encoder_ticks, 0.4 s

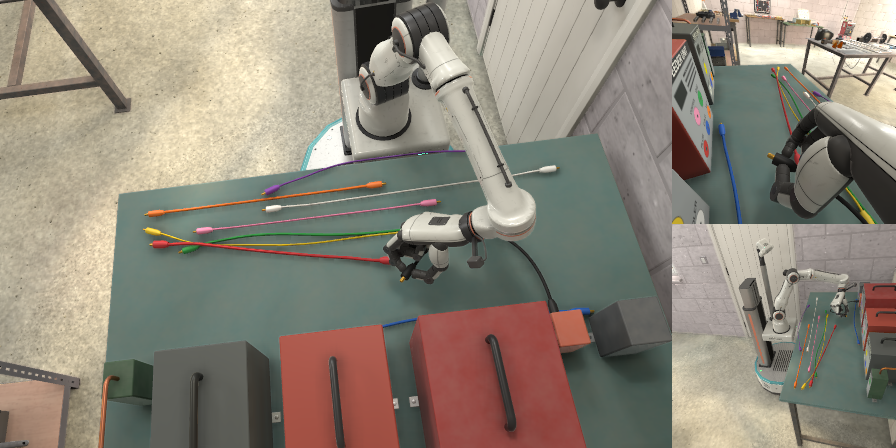R joints -16 20 89 -78 113 124, 621 -42 900, 36 -31 -88, -64 -77 1, 4, tips 24 48 154, 26 83 156, 9 64 89, -14 60 80, -31 59 73. Torso joints 310. Base. Camera 963 -173 2021, -40 -1 -92, 13 99 -7
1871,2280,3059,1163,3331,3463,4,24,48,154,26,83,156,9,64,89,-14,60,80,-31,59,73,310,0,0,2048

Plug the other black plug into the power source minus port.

1783,2267,3117,1185,3190,3508,0,26,58,150,28,73,151,9,64,89,-14,60,80,-30,59,73,310,0,0,2048
